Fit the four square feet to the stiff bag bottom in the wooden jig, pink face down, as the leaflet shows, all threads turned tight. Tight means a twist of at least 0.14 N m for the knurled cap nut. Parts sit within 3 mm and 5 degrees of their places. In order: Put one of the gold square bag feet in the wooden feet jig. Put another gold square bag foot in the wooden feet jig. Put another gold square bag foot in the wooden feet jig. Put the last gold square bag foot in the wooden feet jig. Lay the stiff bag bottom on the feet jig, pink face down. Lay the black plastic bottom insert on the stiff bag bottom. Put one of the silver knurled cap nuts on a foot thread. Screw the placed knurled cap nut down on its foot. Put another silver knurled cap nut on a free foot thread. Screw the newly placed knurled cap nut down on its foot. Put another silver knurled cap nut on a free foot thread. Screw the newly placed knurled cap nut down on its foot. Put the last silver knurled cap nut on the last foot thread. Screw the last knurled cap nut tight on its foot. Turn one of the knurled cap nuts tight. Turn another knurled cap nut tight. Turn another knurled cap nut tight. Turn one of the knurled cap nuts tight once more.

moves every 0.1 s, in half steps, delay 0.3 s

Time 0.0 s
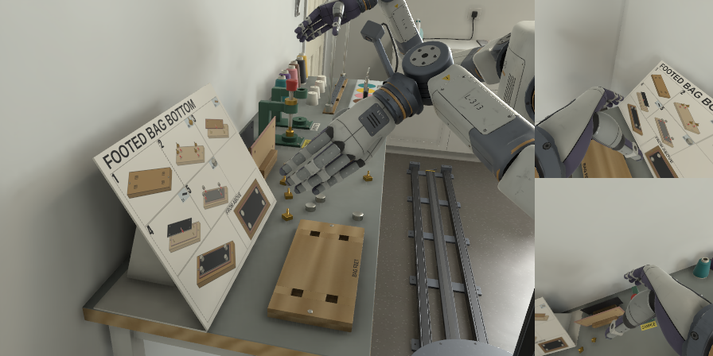C526 R531548576452557434424511564096t515488623i521606624m504606625r487607622l472604602e622583614 L514571418434567534542495591096t515512623i521394624m504394625r487393622l472396602e586563353

hold
R500496500 L500496500
R500486500e500486500 L500486500e500486500
R500472500e500470500 L500472500e500470500
R500458500e500458500 L500458500e500460500
R500448500e496450499 L500448500e496456502
R500446500e494448501 L500446500e496454502
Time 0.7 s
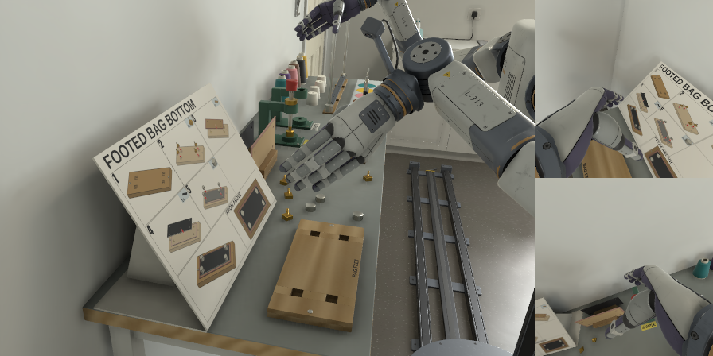C526 R531546576452557434424511564096t515488623i521606624m504606625r487607622l472604602e622582614 L513569418434567534542495591096t515512623i521394624m504394625r487393622l472396602e586562353

R500454500e497456500 L500454500e499458502
R500460500e500460500 L500460500e500460500
R500460500e500460500 L500460500e500460500
R500460500e500460500 L500458500e500460500
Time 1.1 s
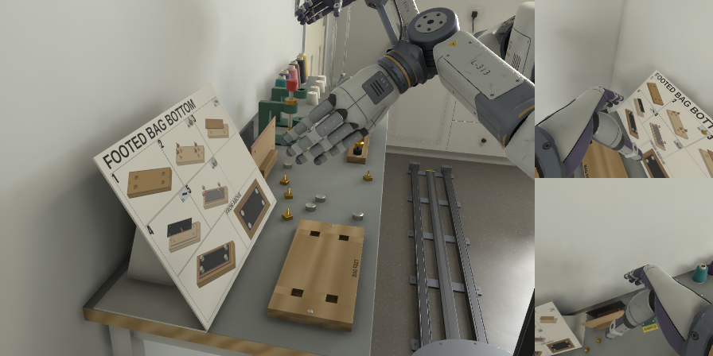C526 R531535576452557434424510564096t515488623i521606624m504606625r487607622l472604602e621572614 L513559418434567534542495591096t515512623i521394624m504394625r487393622l472396602e586553353

R500460500e500460500 L500460500e500460500
R500462500e500460500 L500462500e500460500
R500462500e502462501 L500464500e501460498
R500466500e503464500 L500466500e501464498
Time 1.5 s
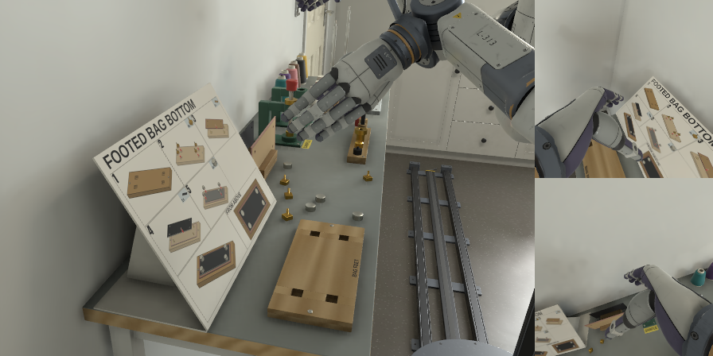C526 R531527576452557434424511564096t515488623i521606624m504606625r487607622l472604602e621563614 L514550418434567534542495591096t515512623i521394624m504394625r487393622l472396602e586545353

R500462500e501462498 L500462500e500460500
R500464500e503462500 L500464500e503456500
R500474500e507468501 L500472500e505458497
R500486500
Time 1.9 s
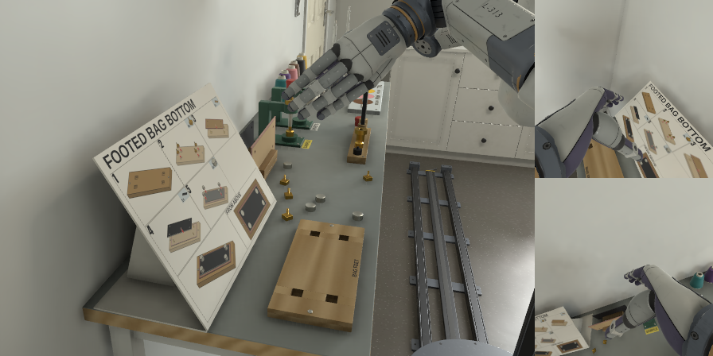C526 R531519576452557434424511564096t515488623i521606624m504606625r487607622l472604602e621555614 L513542418434567534542495591096t515512623i521394624m504394625r487393622l472396602e586537353

hold
L500500500
hold
hold
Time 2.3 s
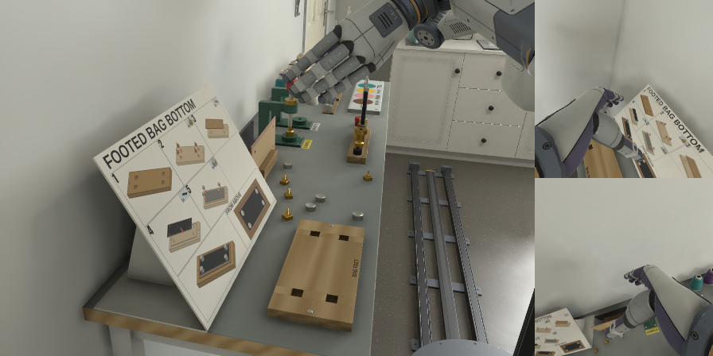C526 R532514576452557434424510564096t515488623i521606624m504606625r487607622l472604602e622549614 L514538418434567534542495591096t515512623i521394624m504394625r487393622l472396602e586529353

hold
B500497504
R500500500 B500487517
B500473535
B499462549
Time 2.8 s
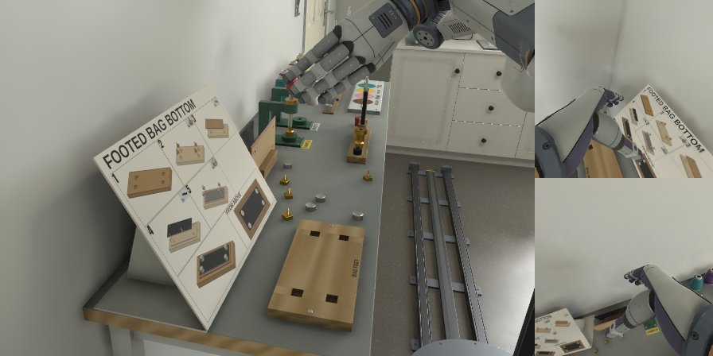C526 R531514576452557434424511564096t515488623i521606624m504606625r487607622l472604602e622549614 L514538418434567534542495591096t515512623i521394624m504394625r487393622l472396602e586529353

B498458553
B497463546
B497476530
B498491512
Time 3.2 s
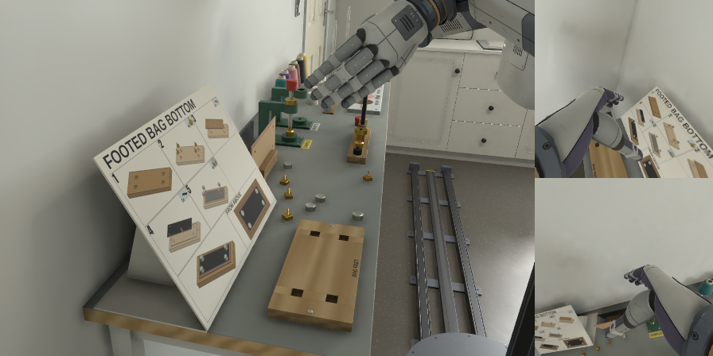C526 R525514573458558430419510557096t515488623i521606624m504606625r487607622l472604602e612549620 L522538415431567528533494594096t515512623i521394624m504394625r487393622l472396602e601529357

hold
hold
hold
hold
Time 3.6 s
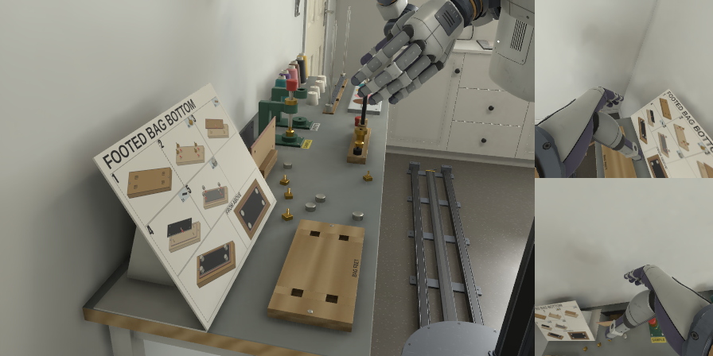C526 R521514574465557426413511549096t515488623i521606624m504606625r487607622l472604602e603549627 L533537415429567521524495597096t515512623i521394624m504394625r487393622l472396602e617529363

hold
hold
hold
hold
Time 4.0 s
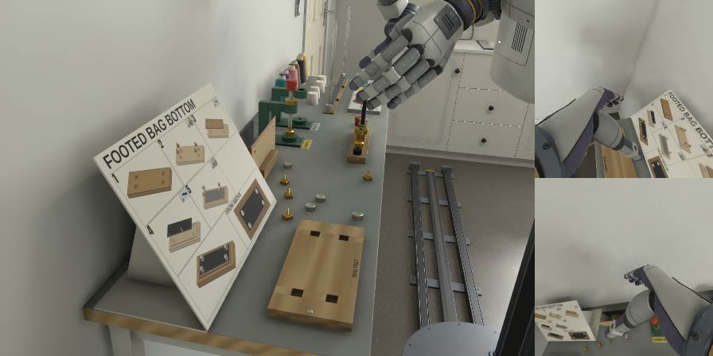C526 R521514572465557426414510549096t515488623i521606624m504606625r487607622l472604602e603549626 L532538413429567522524494597096t515512623i521394624m504394625r487393622l472396602e616529363

Lm500503500
Li498500500m500520498r500513502l500503502
Li496500500m500547483r501546492l502524507
Li495500500m502556459r502562468l506556494
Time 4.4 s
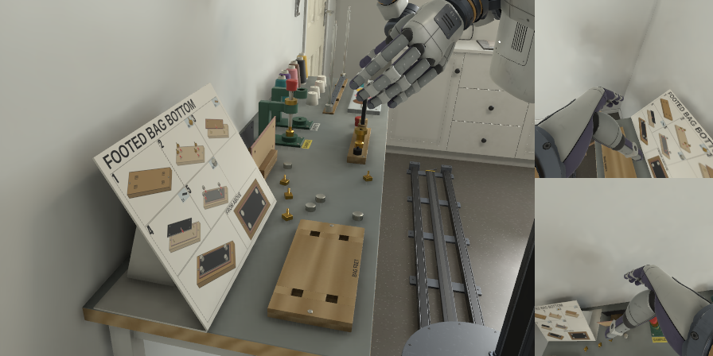C526 R521514572465557426414510549096t515488623i521606624m504606625r487607622l472604602e603549626 L532538414429567521524495597096t515512623i521394624m504394625r487393622l472396602e616529363

Lm502541454r502551450l507562465
Li498500500m502517466r501521456l504540454
Lr501505477l502511463
Ll501500487
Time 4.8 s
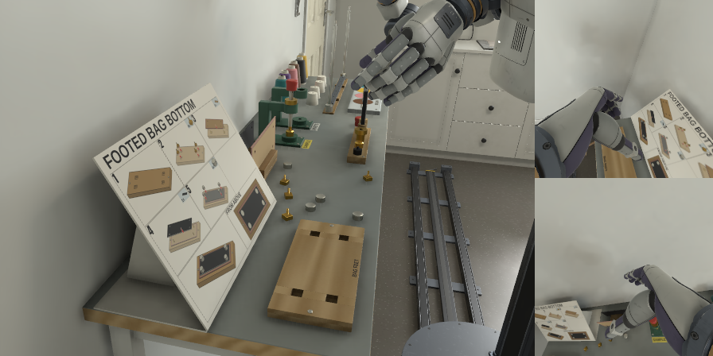C526 R521514572465557426414511549096t515488623i521606624m504606625r487607622l472604602e603549626 L532538414429567521524495597080t515512623i518394624m504440609r488437614l474422609e616529363

Lt500498501i499502501r501501495l501499494
L499510502495508493500t500489501i499511501r500500496
R502500501 L496524505487520482500t500488501i500512501l500499498
R500500503 L494536508481530469500t500487501i500512500
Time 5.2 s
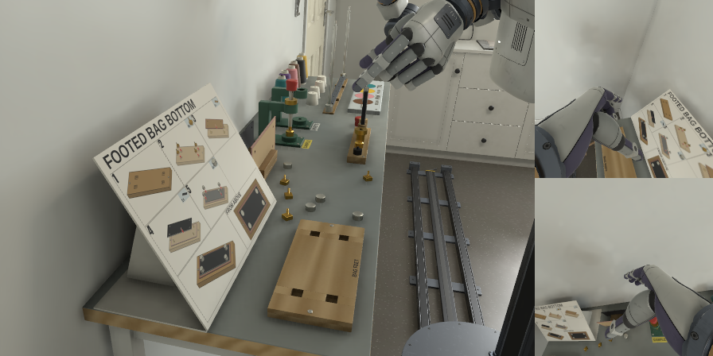C526 R521514572465557426414511549096t515488623i521606624m504606625r487607622l472604602e603549626 L532538414429567521524495597072t515512623i516395624m506457575r490460570l479462562e616529363

R501500506500502500500 L494544511477538464500i500511500
R501500508 L496548512476544463500t500496499i500513500
R503500510500502500500 L497546510477546464500t500498498i500513500
R504500511500504500500 L500544510478546467500t500492499i500512500
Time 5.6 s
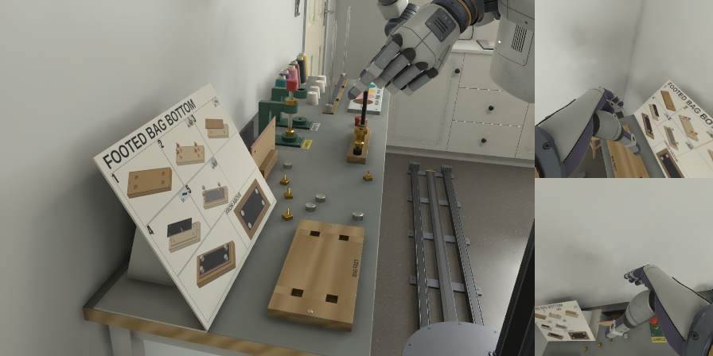C526 R521514572465557426414510549096t515488623i521606624m504606625r487607622l472604602e603549626 L532542415440576524535499594054t515501625i515408625m506457575r490460567l479461560e616529363

R504500511500504500500 L501542511479548468500t500489500i500512500
R504500514500504500500 L501542511482552471500t500489500i500512500
R504500514500504500500 L501540508484552472500t500489500i500510500
R504500514500504500500 L502538507484554475500t500490500i500505500
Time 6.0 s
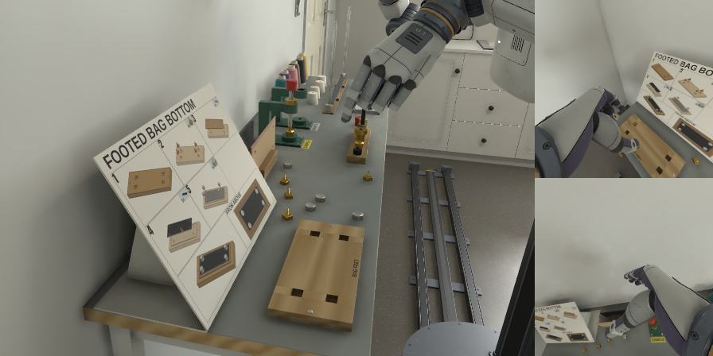C526 R521514574464557426414511550096t515488623i521606624m504606625r487607622l472604602e604549627 L532551417467591525560500580042t515496625i515421625m506457575r490460567l479461560e615530363

R505500517500506500500 L504536508485556478500t500490500i500504500
R505500519500506500500 L505536507486558479500t500489500i500502500
R506500518500506500500 L503534505489558481500t500496499i501507499m500500499r500500499
R506500518500504500500 L501532506491558485500t500499500i500501500
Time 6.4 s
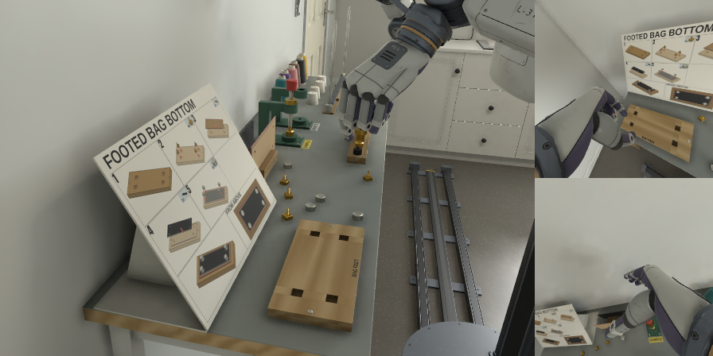C526 R522514577461557428416511553096t515488623i521606624m504606625r487607622l472604602e606549629 L534561419498598518587492549020t515481624i515435626m506457575r490460567l479461560e613532364

R505500519500506500500 L499532504493560487500t500496499i500504499
R505500522500506500500 L500530503493560489500t501487497i501510497m500500498r500499498l500500498
R507500521500506500500 L498530503496562492500t500499500i500498500m500500501r500499500l500499500
R507500521500506500500 L498528503498562496500t499501501i499495501l500500501
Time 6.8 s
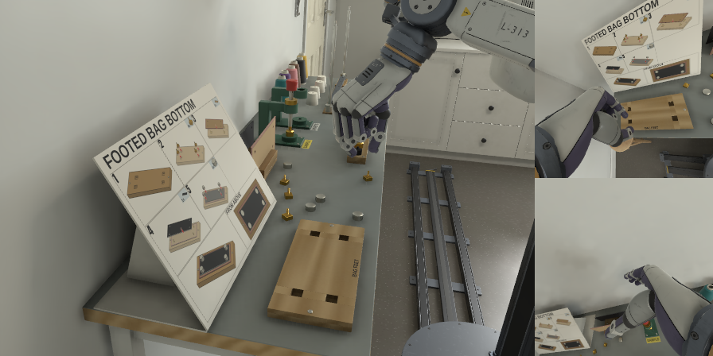C526 R523514581458557429418511557096t515488623i521606624m504606625r487607622l472604602e609548630 L535569420517598507598482511010t515473624i516440625m506457574r490460566l479461560e612533364

R505500519500506500500 L496528502498562499500t499505502r500500501l500500501
R505500519500506500500 L492528501500562503500
R505500519500506500500e509502502 L489528501501562506500
R505500519500506500500 L486528502503560510500
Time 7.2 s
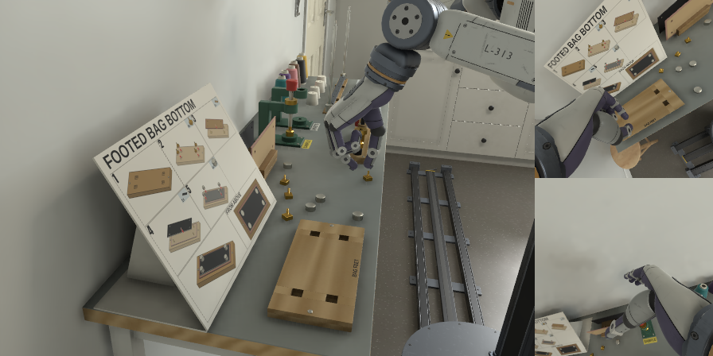C526 R524514586455557431421511560096t515488623i521606624m504606625r487607622l472604602e613548632 L535575420524597494592476469005t515468624i516440625m506457574r490459566l478461559e611536365

R505500519500506500500 L484526500506560512500
R506500518 L482526501506560515500
R506500518500504500500 L480526502505560519500
R505500517500506500500 L478528503507558523500e498510503
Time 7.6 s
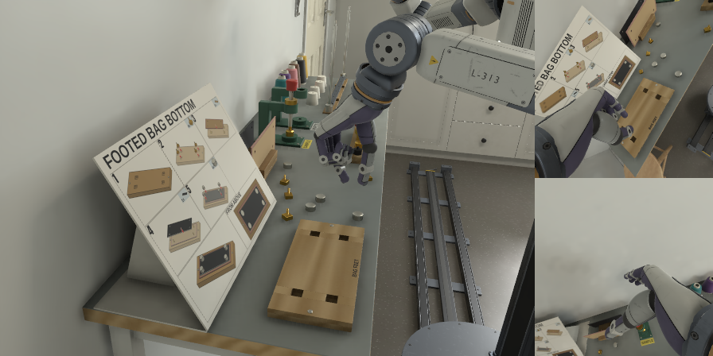C526 R525514589452557433423511563096t515488623i521606624m504606625r487607622l472604602e615548633 L533580420517598486573478436008t515470625i515438625m506457575r490459566l478461560e609538366

R505500517500506500500 L474528500507554526500
R504500514501504498500 L472526500508552532500
R503500512501504498500 L470526502508552535500
R504500511500504500500 L467524499507550536500
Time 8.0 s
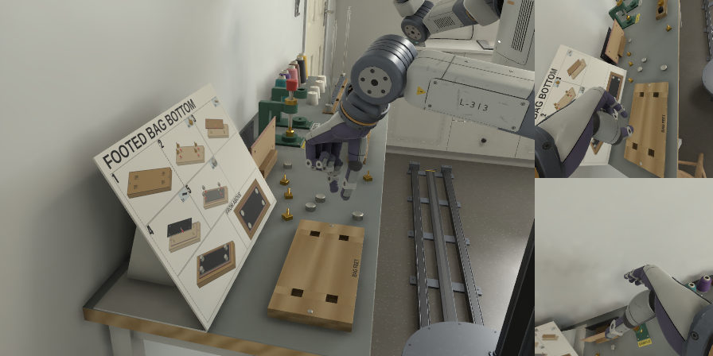C526 R526514594450557435426511566096t515488623i521606624m504606625r487607622l472604602e618548634 L528586421497599487537490408008t515470625i515438625m506457575r490460566l478461560e608541367

R504500511 L464524500506548541500
R503500510500502500500 L467522499506540538500
R502500507500502500500 L473518499504532534500
R502500504500502500500 L481510498503520522500
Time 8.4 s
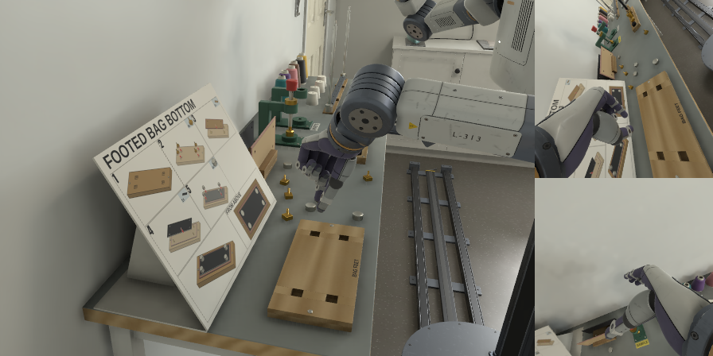C526 R527514596448557437428511569096t515488623i521606624m504606625r487607622l472604602e620547635 L521592421471596499502500400008t515470625i515438625m506457575r490460566l478461560e608546369

R500500503 L490506500500510513500
R500500503 L494502501501506506500
hold
hold
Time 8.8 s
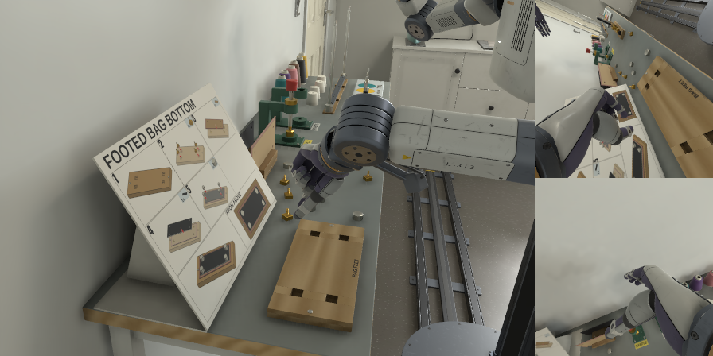C526 R527514598447557437429511570096t515488623i521606624m504606625r487607622l472604602e621547635 L514595421451586511479501402008t515470625i515438625m506457575r490460566l478461560e607550371

hold
hold
L501508518500490500500t500499500
L499514540502480501500
L499520556503472502500
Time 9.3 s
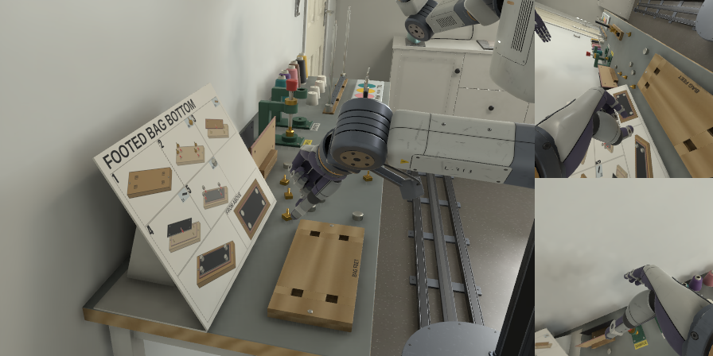C526 R527514598447557437429511570096t515488623i521606624m504606625r487607622l472604602e621547635 L513595421449585513477500403008t515470625i515438625m506457575r490460566l478461560e607551371

L499522566503468502500
L501526570503466502500
L499524568504466501500
L498524570504466501500
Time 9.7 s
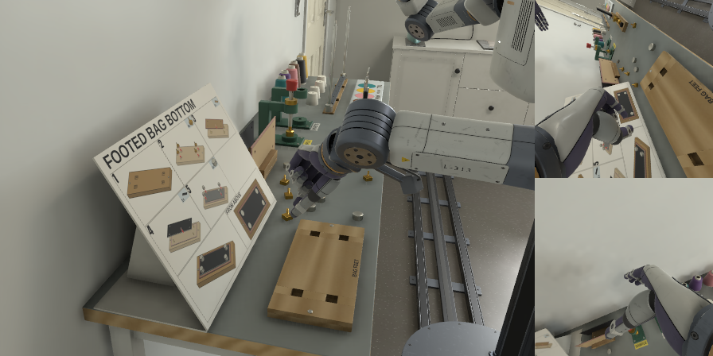C526 R528514598447557438429511570096t515488623i521606624m504606625r487607622l472604602e621547635 L513598428447585507489501401007t515469625i515438625m506457575r490460566l478461560e608552371

L498524570504464501500
L498524573503464502500
L497524572503464502500
L497530574503462502500
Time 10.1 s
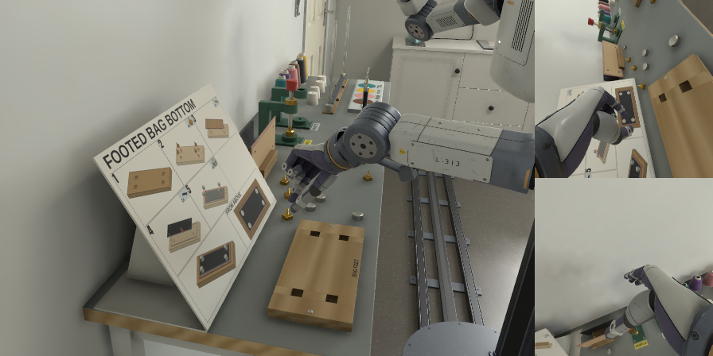C526 R528514598447557438429511570096t515488623i521606624m504606625r487607622l472604602e621547635 L513603442446584496513503401007t515469625i515438625m506457575r490460566l478461560e606557374

L496534576503462502500
L495538570503466502500
L497542559503474502500
L499538537502484501500
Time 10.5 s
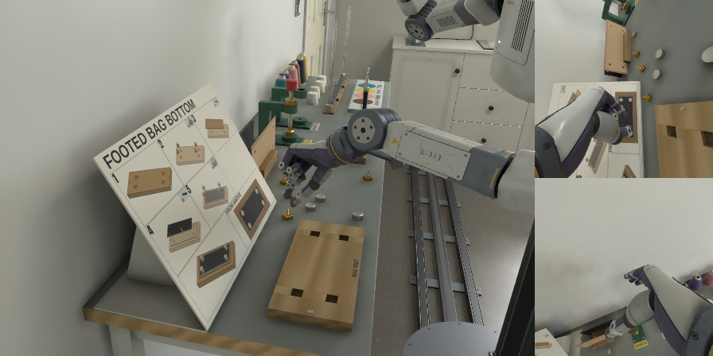C526 R528514598447557438429511570096t515488623i521606624m504606625r487607622l472604602e621547635 L512609457448584484538506408007t515469625i515438625m506457575r490460566l478461560e603571385

L499528520499492502500
L499516507
L502508501500500500500
hold
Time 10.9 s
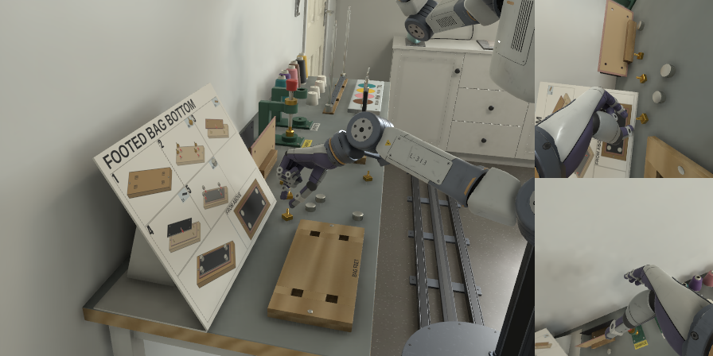C526 R527514599447557437429511570096t515488623i521606624m504606625r487607622l472604602e621547635 L511616469451584476555509417007t515469625i515438625m506457575r490460566l478461560e603584400

hold
hold
hold
hold
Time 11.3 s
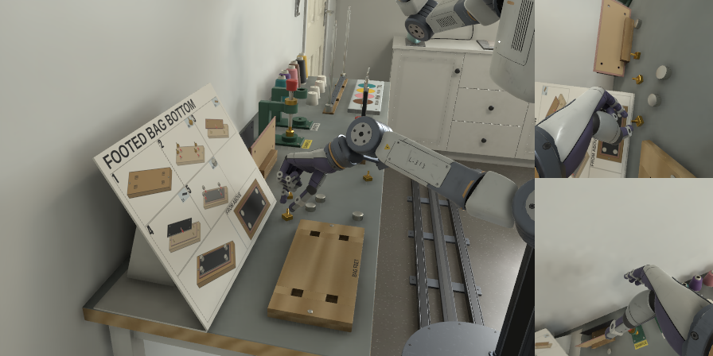C526 R528514598447557437429511570096t515488623i521606624m504606625r487607622l472604602e621547635 L512619470451584475556508417007t515469625i515438625m506457575r490460566l478461560e603586401

L497508500
L497516500500502500500
L497520500
L500518500
hold
L500506500
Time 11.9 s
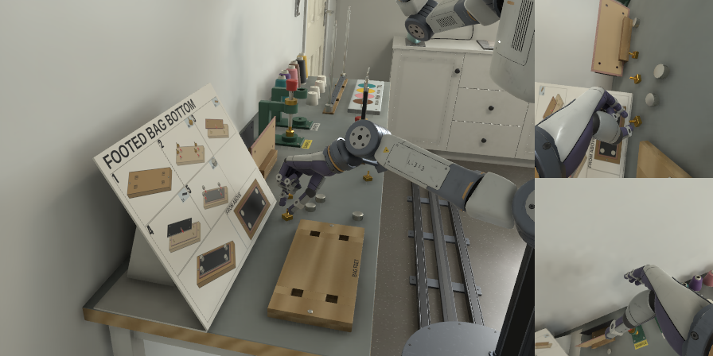C526 R528514598447557437429511570096t515488623i521606624m504606625r487607622l472604602e621547635 L511621470451584476555508417007t515469625i515438625m506457575r490460566l478461560e603586401

hold
hold
hold
hold
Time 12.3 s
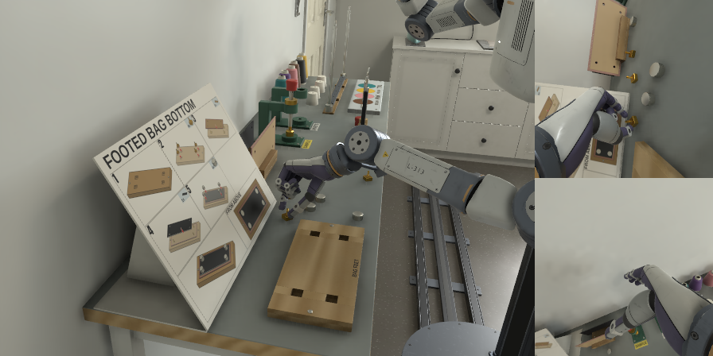C526 R528514598447557437429511570096t515488623i521606624m504606625r487607622l472604602e621547635 L511623470451584476555508417007t515469625i515438625m506457575r490460566l478461560e604587402

hold
L502500501
L503500500
L503500500
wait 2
Lt500494500i500504500
hold
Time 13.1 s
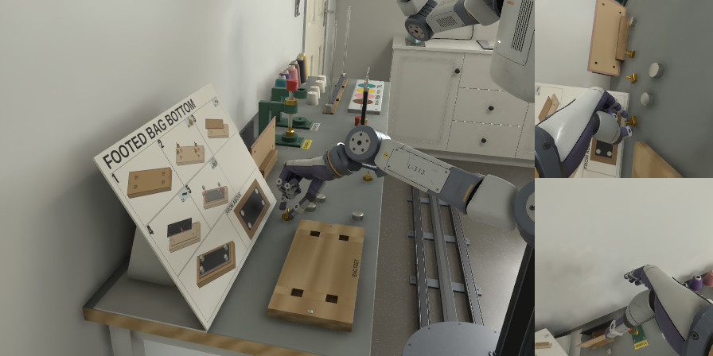C526 R528514598447557437429511570096t515488623i521606624m504606625r487607622l472604602e621547635 L511623470451584476555508417007t515469625i515438625m506457575r490460566l478461560e604587402

Lt500494500i500505500
Lt500494500i501505500
Lt500495500i501505500
Lt500494500i501505500
Lt500497499i500502499
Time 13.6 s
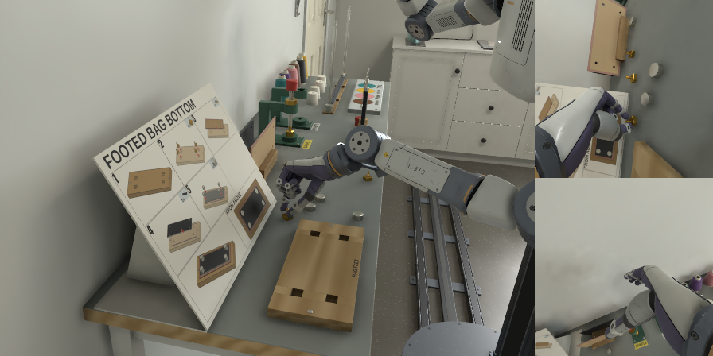C526 R528514598447557437429511570096t515488623i521606624m504606625r487607622l472604602e621547635 L511623470451584476555508417000t515463625i516442626m506457575r490460566l478461560e604587402

Lt500496499i500503499m500500498r500500499l501500499
Lr500500498l501500498
Lt501497499m500500497
Lr500500498
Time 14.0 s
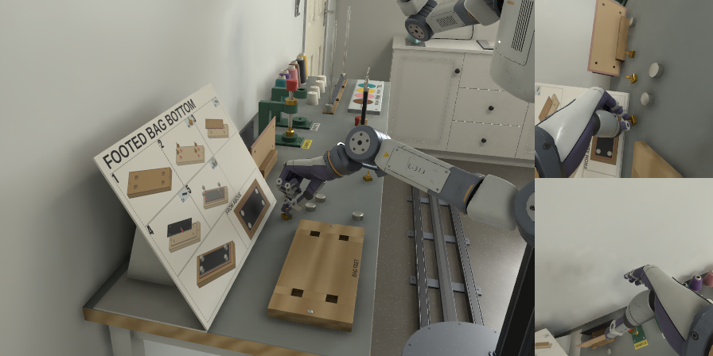C526 R528514598447557437429511570096t515488623i521606624m504606625r487607622l472604602e621547635 L511623470451584476555508417000t515461625i516444626m506457575r490460566l478461560e604587402

L500498500
L500486500
L499474494500502500500
L500460477500506500500
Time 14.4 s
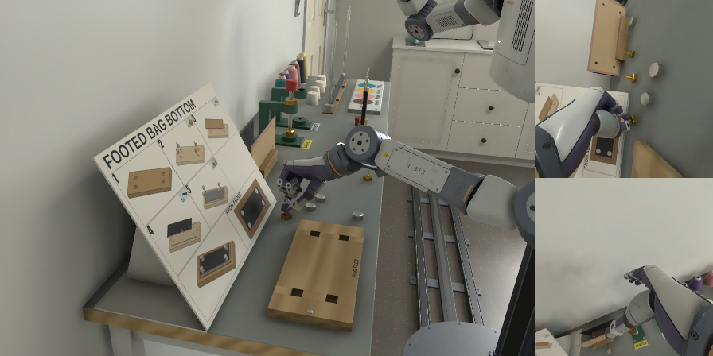C526 R528514598447557437429511570096t515488623i521606624m504606625r487607622l472604602e621547635 L511623470451584476555508417000t515460625i516444626m506457572r490460564l479461558e604587402

L501454457500512500500
L501460437500520500500
L503474423500526500500
L503488416500530500500
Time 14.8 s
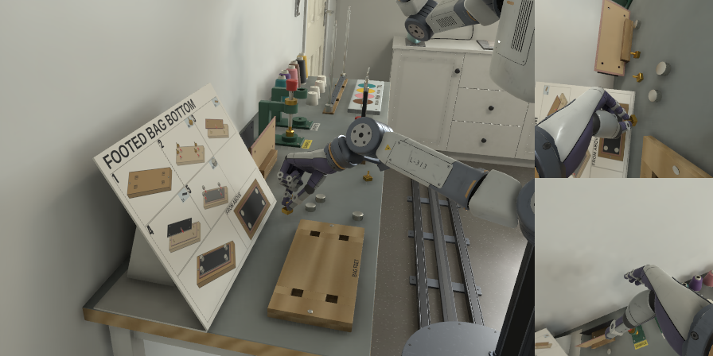C526 R527514599447557437429511570096t515488623i521606624m504606625r487607622l472604602e621547635 L511617467450584477553508415000t515460625i516444626m506457572r490460564l479461558e603584399

L503496410501532498500
L499498408501532498500
L499500408501532498500e521438455
L500500410501532498500e525466472
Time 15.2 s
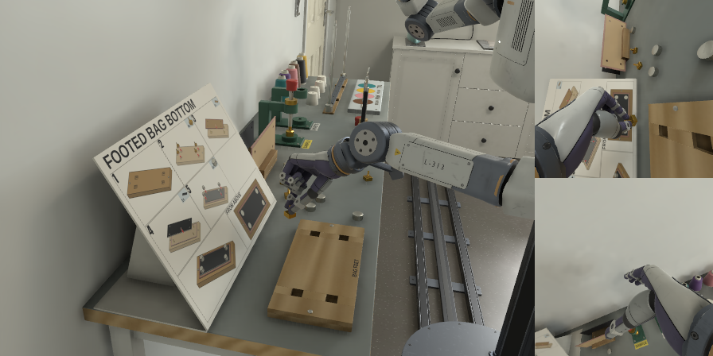C526 R528514598447557437429511570096t515488623i521606624m504606625r487607622l472604602e621547635 L512612452446583487535508407000t515460625i516444626m506457572r490460564l479461558e605569382

L503500416503532500500
L502498414502532501500
L503500413500534500500
L501500406500536500500
